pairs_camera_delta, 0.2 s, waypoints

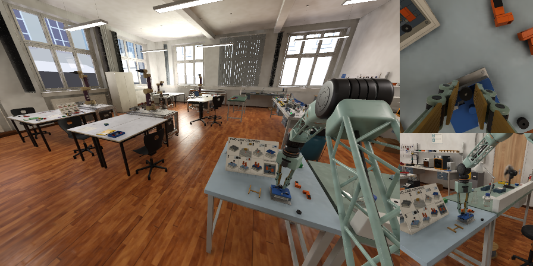R 576 357 939, 0 93 38, 59 30 -75, 31. Base. Camera 761, 0 -93 -38

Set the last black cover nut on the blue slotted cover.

position x=+0 y=-3 z=-2 rotation rx=+0.0 ry=-0.1 rz=+0.0 grip=+7 | base forward=+0 left=+0 turn_left=+0.0
